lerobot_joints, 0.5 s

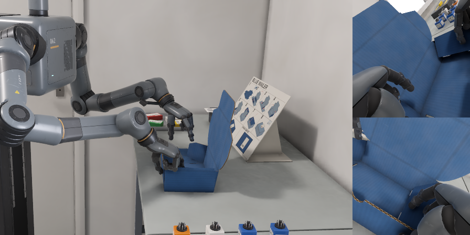R joints 24 53 -55 116 22 -50 59, 527 -102 59, 0 18 -98, 96 26 5, 24, tips 23 30 122, 28 97 124, 6 44 74, -13 40 66. L joints -2 16 -19 120 14 -62 -1, 536 145 100, 23 -5 -97, -87 44 -23, 62, tips 17 8 123, 28 -97 125, 6 -44 75, -13 -40 67. Torso joints 747. Base. Camera 763 -1370 600, -16 95 -27, 98 18 5
{"right_j1.pos": 23.7, "right_j2.pos": 53.2, "right_j3.pos": -54.9, "right_j4.pos": 115.6, "right_j5.pos": 22.3, "right_j6.pos": -49.9, "right_j7.pos": 58.6, "right_grip.pos": 25, "right_thumb_x.pos": 23.1, "right_thumb_y.pos": 30.3, "right_thumb_z.pos": 122.3, "right_index_x.pos": 28.2, "right_index_y.pos": 97.3, "right_index_z.pos": 124.4, "right_middle_x.pos": 5.6, "right_middle_y.pos": 43.8, "right_middle_z.pos": 73.6, "right_ring_x.pos": -13.1, "right_ring_y.pos": 40.3, "right_ring_z.pos": 65.8, "left_j1.pos": -1.9, "left_j2.pos": 16.4, "left_j3.pos": -19.1, "left_j4.pos": 120.4, "left_j5.pos": 13.8, "left_j6.pos": -62.1, "left_j7.pos": -1.2, "left_grip.pos": 65, "left_thumb_x.pos": 16.8, "left_thumb_y.pos": 8.3, "left_thumb_z.pos": 123.3, "left_index_x.pos": 28.1, "left_index_y.pos": -96.7, "left_index_z.pos": 124.9, "left_middle_x.pos": 5.6, "left_middle_y.pos": -44.1, "left_middle_z.pos": 74.7, "left_ring_x.pos": -13.1, "left_ring_y.pos": -40.3, "left_ring_z.pos": 66.7, "t1.pos": 747.3, "forward.pos": 0.0, "left.pos": 0.0, "turn_left.pos": 0.0}

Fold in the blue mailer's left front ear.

{"right_j1.pos": 24.0, "right_j2.pos": 52.3, "right_j3.pos": -55.6, "right_j4.pos": 113.8, "right_j5.pos": 23.6, "right_j6.pos": -49.2, "right_j7.pos": 58.0, "right_grip.pos": 9, "right_thumb_x.pos": 23.7, "right_thumb_y.pos": 34.8, "right_thumb_z.pos": 121.3, "right_index_x.pos": 28.4, "right_index_y.pos": 97.1, "right_index_z.pos": 124.5, "right_middle_x.pos": 5.6, "right_middle_y.pos": 43.9, "right_middle_z.pos": 74.1, "right_ring_x.pos": -13.2, "right_ring_y.pos": 40.5, "right_ring_z.pos": 66.3, "left_j1.pos": -6.1, "left_j2.pos": 11.9, "left_j3.pos": -21.4, "left_j4.pos": 122.8, "left_j5.pos": -4.8, "left_j6.pos": -69.3, "left_j7.pos": 25.5, "left_grip.pos": 61, "left_thumb_x.pos": 16.8, "left_thumb_y.pos": 4.3, "left_thumb_z.pos": 123.3, "left_index_x.pos": 27.9, "left_index_y.pos": -96.8, "left_index_z.pos": 124.7, "left_middle_x.pos": 5.6, "left_middle_y.pos": -44.1, "left_middle_z.pos": 74.8, "left_ring_x.pos": -13.2, "left_ring_y.pos": -40.3, "left_ring_z.pos": 66.8, "t1.pos": 746.3, "forward.pos": 0.0, "left.pos": 0.0, "turn_left.pos": 0.0}
